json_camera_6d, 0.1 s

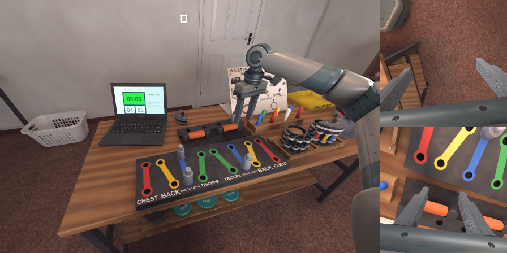R 235 -34 654, 0 82 58, -88 27 -38, 60. L -642 166 241, 0 81 59, -96 16 -21, 128. Base. Head -15 36. Camera 501, 0 -81 -59
{"right": {"position": [0.235, -0.034, 0.654], "rotation": [0.467, 0.513, -0.720, -0.884, 0.267, -0.384], "gripper": 0.060}, "left": {"position": [-0.642, 0.166, 0.241], "rotation": [0.267, 0.569, -0.778, -0.964, 0.158, -0.215], "gripper": 0.128}, "base": [0.000, 0.000, 0.000], "head": [-0.270, 0.631]}

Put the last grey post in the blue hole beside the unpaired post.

{"right": {"position": [0.240, -0.073, 0.711], "rotation": [0.401, 0.544, -0.737, -0.916, 0.234, -0.325], "gripper": 0.060}, "left": {"position": [-0.642, 0.167, 0.241], "rotation": [0.267, 0.570, -0.777, -0.964, 0.158, -0.215], "gripper": 0.128}, "base": [0.000, 0.000, 0.000], "head": [-0.269, 0.631]}
